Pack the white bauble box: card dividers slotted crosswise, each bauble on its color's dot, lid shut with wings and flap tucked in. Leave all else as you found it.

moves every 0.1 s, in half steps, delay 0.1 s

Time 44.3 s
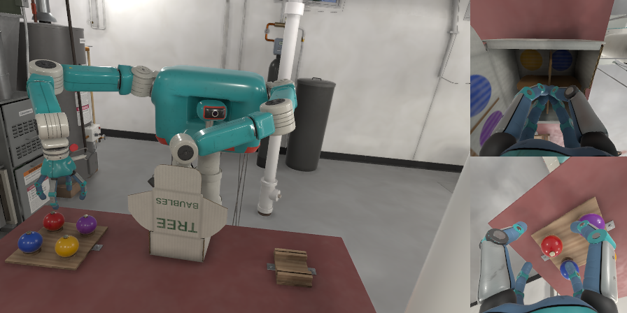C522 R388615436500600500516500401088t500449623i551500623m500551623r449500623e351541495 L475622429500600500435500576000t500506622i506500623m500493623r493500623e538548459

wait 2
Li471500476
Lt500490492i481500485m500518485r519500485
Lt500509499i504500497m500496497r496500497
Lt500517500i522500500m500479500r479500500
Lt500522502i523500501m500476501r476500501
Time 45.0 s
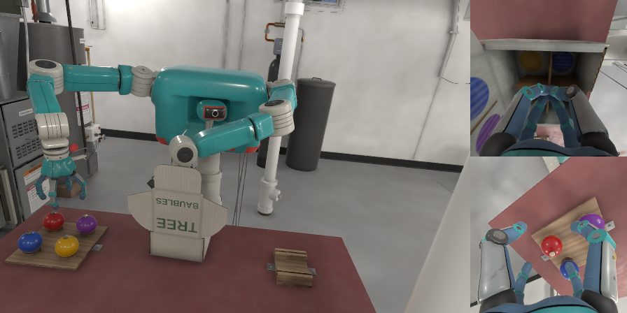C522 R388615436500600500516500401088t500449623i551500623m500551623r449500623e351541495 L475623429500600501435500576002t500507621i506500622m500492622r492500622e538549459

Lm500480502
Li510500501m500491501r490500501
Lr497500500
hold
hold
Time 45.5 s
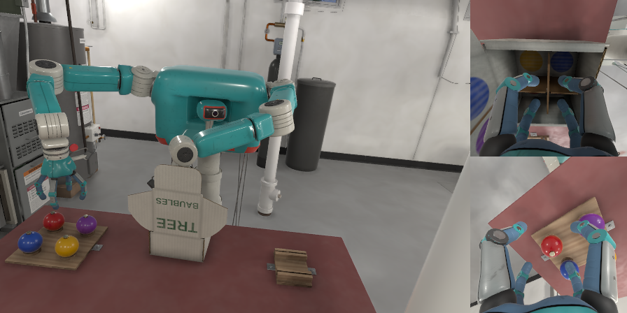C522 R388615436500600500516500401088t500449623i551500623m500551623r449500623e351541495 L475623429500600501435500576045t500529623i529500623m500470623r470500623e538549459

L501494501
L501478504
L503458509500498500500
L514448511503490503500
L528450512507482504500
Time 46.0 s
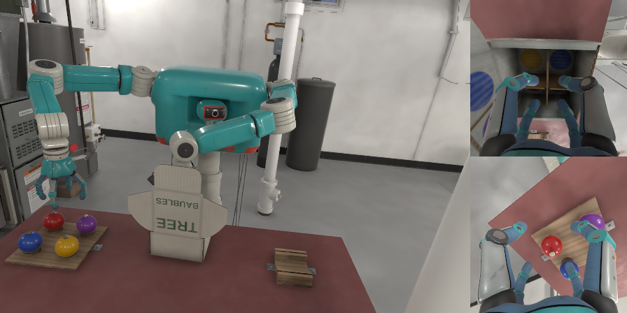C522 R388615436500600500516500401088t500449623i551500623m500551623r449500623e351541495 L475619430500600500434500575046t500529623i529500623m500470623r470500623e539546458

L541460507511476506500
L548472506515472507500
L552476508515468507500
L555476508515468507500
L554476506515468507500
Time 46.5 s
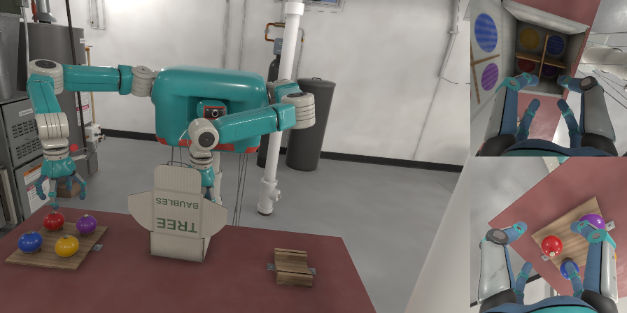C522 R388615436500600500516500401088t500449623i551500623m500551623r449500623e351541495 L486609432493599510419489557046t500529623i529500623m500470623r470500623e554541457

L554476506515468507500
L552476508515468507500
L552476508515468507500
L552476508515468507500
L551476506515470507500
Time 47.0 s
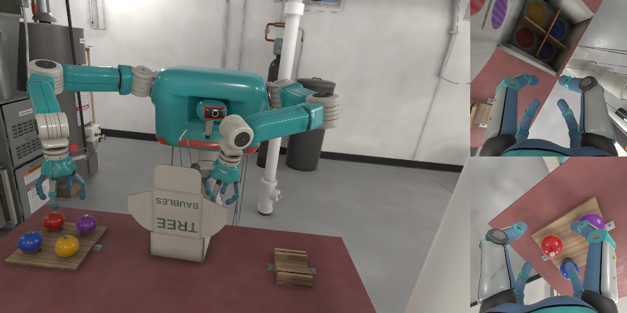C522 R388615436500600500516500401088t500449623i551500623m500551623r449500623e351541495 L501603433482596521407476528046t500529623i529500623m500470623r470500623e572540459

L554476506515470507500
L554474506514468509500
L552476508514468509500
L551476506515470507500
L545478503515470507500
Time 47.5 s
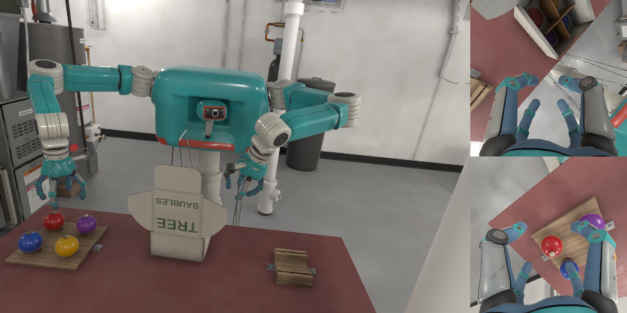C522 R388615436500600500516500401088t500449623i551500623m500551623r449500623e351541495 L515597435467591527406467495046t500529623i529500623m500470623r470500623e588539466

L541480499515468507500
L534480495518470507500
L528482489518470507500
L520484483518470507500
L514486480518472507500
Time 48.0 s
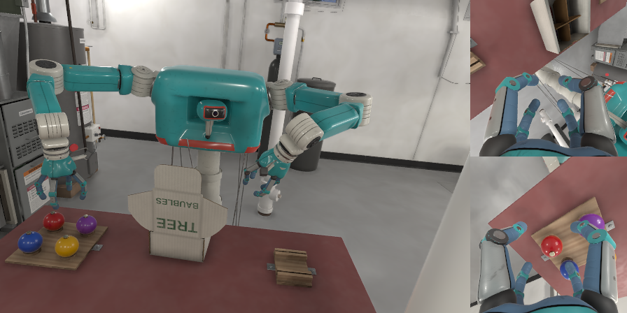C522 R388615436500600500516500401088t500449623i551500623m500551623r449500623e351541495 L525592433453583529414464463046t500529623i529500623m500470623r470500623e598540472

L507488476518472507500
L502490470520472509500
L497490469520472509500
L495490469520472509500
L496492467518472510500
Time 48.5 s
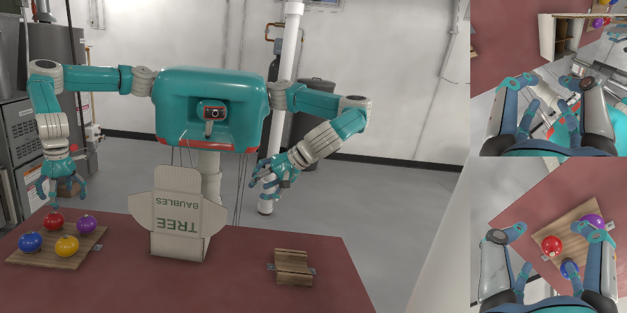C522 R388615436500600500516500401088t500449623i551500623m500551623r449500623e351541495 L527589426439573530431468435046t500529623i529500623m500470623r470500623e598542471

L496492467518472510500
L495490469520472509500
L493490467520472509500
L493492467520472509500
L496490467520472509500
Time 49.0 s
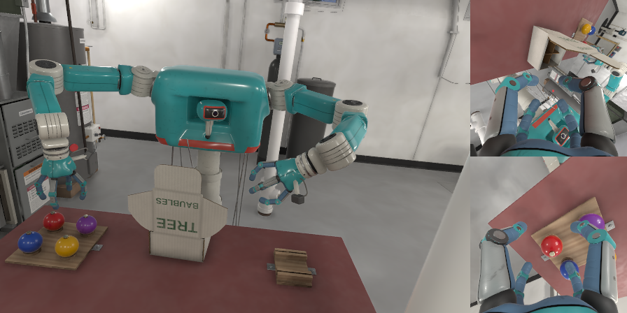C522 R388615436500600500516500401088t500449623i551500623m500551623r449500623e351541495 L525587416425562525454478414046t500529623i529500623m500470623r470500623e594546469

L495490469520472509500
L495490469520472509500
L495492469518474507500e490502498
L496492473515476507500e493500496
L496492479513480507500
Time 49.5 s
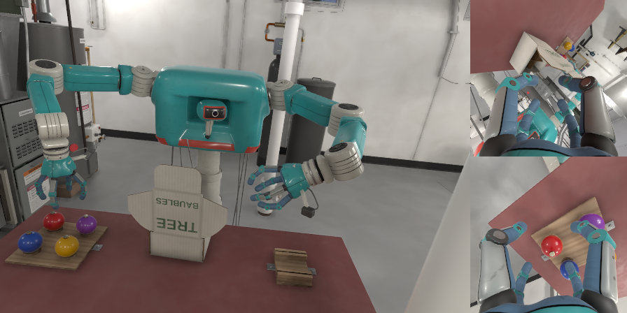C522 R388615436500600500516500401088t500449623i551500623m500551623r449500623e351540495 L524585406415551515479493402046t500529623i529500623m500470623r470500623e591548467

L499494487510486504500
L500494494
hold
hold
hold
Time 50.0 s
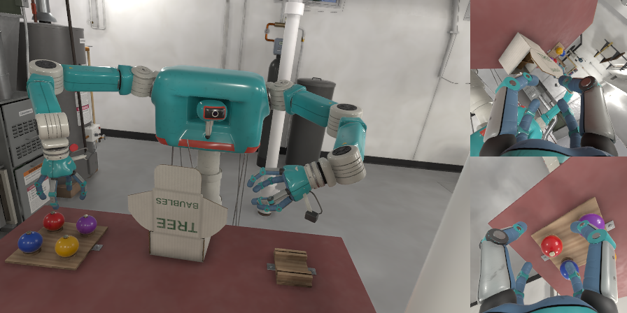C522 R388615436500600500516500401088t500449623i551500623m500551623r449500623e351541495 L524584403412547509490500401046t500529623i529500623m500470623r470500623e590549467

R500516494
R500534486
R502544487499500501500 L499498501
R501544493
R500540497
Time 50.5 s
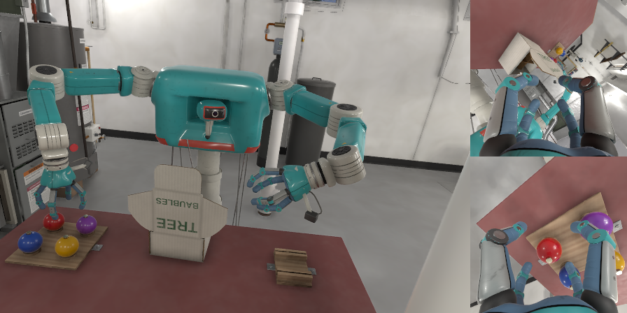C522 R389623433500600500516500401088t500449623i551500623m500551623r449500623e353544493 L523584403412547509489500401046t500529623i529500623m500470623r470500623e590549467

R500534500
R499520501
hold
hold
hold
hold
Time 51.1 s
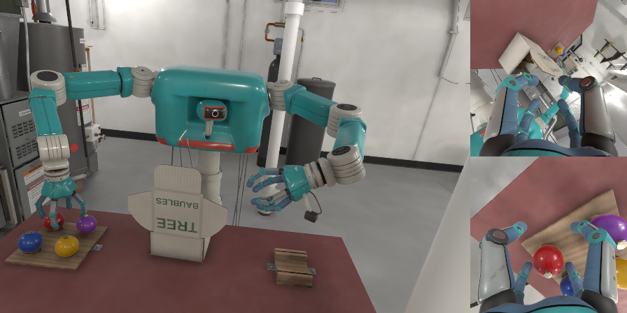C522 R389629433500600500516500401088t500449623i551500623m500551623r449500623e354549492 L523584403412547509489500401046t500529623i529500623m500470623r470500623e590549467

hold
R500496503
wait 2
Rt500508500m500495500r505500500
hold
Rt500508500m500495500r505500500
Rt500507500m500495500r505500500
Rt500506500m500495500r505500500
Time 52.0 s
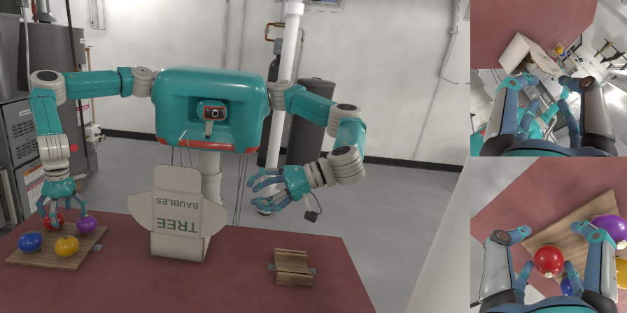C522 R388629433500600500516500401076t500457623i551500623m500546623r454500623e354549492 L523584403412547509489500401046t500529623i529500623m500470623r470500623e590549467

Rt500506500m500495500r505500500
Rt500506500m500495500r505500500
R500498503t500505500
Rt500505500
hold
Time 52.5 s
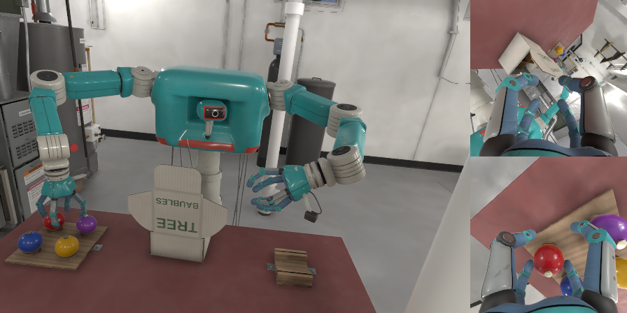C522 R388629433500600500516500401065t500466623i551500623m500544623r456500623e354549492 L523584403412547509489500401046t500529623i529500623m500470623r470500623e590549467

hold
hold
R500476503
R500452503
R503430500
R508420500
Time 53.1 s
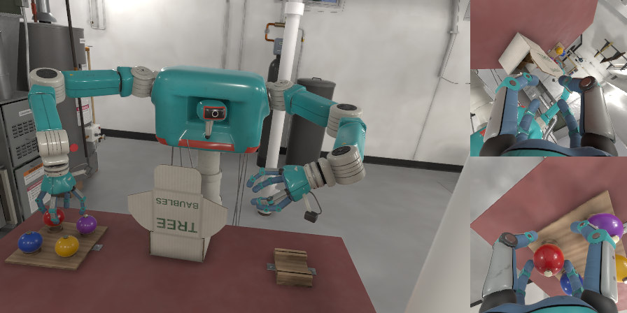C522 R388625433500600500516500401062t500469623i551500623m500544623r456500623e354546493 L523584403412547509489500401046t500529623i529500623m500470623r470500623e590549467

R531428503500504500500
R561446508500508500500
R586468511500512500500
R597486511500514500500e536494462
R602496512500516500500
